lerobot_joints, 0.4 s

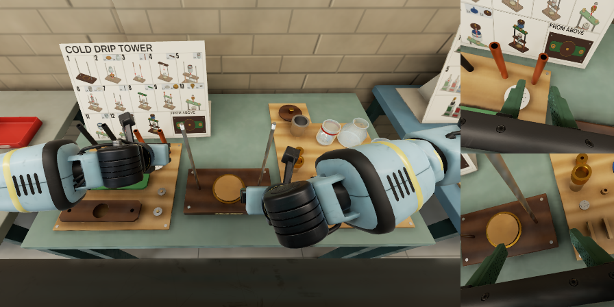R joints 102 28 -104 136 -142 96 -69, 384 -85 114, 52 1 -85, 0 -100 -1, 97. L joints 88 49 -91 121 18 -73 85, 532 203 94, 71 0 -70, 0 -100 0, 37. Torso joints 421. Base. Head 0 55. Camera 178 0 570, 57 0 -82, 0 -100 0
{"right_j1.pos": 102.0, "right_j2.pos": 28.0, "right_j3.pos": -103.8, "right_j4.pos": 136.3, "right_j5.pos": -142.2, "right_j6.pos": 95.7, "right_j7.pos": -69.3, "right_grip.pos": 88, "left_j1.pos": 88.5, "left_j2.pos": 49.3, "left_j3.pos": -90.7, "left_j4.pos": 121.0, "left_j5.pos": 18.2, "left_j6.pos": -72.8, "left_j7.pos": 84.7, "left_grip.pos": 33, "t1.pos": 421.4, "forward.pos": 0.0, "left.pos": 0.0, "turn_left.pos": 0.0, "pan.pos": -0.1, "tilt.pos": 55.0}

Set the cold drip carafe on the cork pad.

{"right_j1.pos": 106.8, "right_j2.pos": 48.9, "right_j3.pos": -104.5, "right_j4.pos": 140.5, "right_j5.pos": -141.1, "right_j6.pos": 84.2, "right_j7.pos": -81.8, "right_grip.pos": 88, "left_j1.pos": 88.5, "left_j2.pos": 49.3, "left_j3.pos": -90.7, "left_j4.pos": 121.0, "left_j5.pos": 18.3, "left_j6.pos": -72.8, "left_j7.pos": 84.7, "left_grip.pos": 33, "t1.pos": 421.5, "forward.pos": 0.2, "left.pos": 0.0, "turn_left.pos": 0.0, "pan.pos": -0.1, "tilt.pos": 55.0}
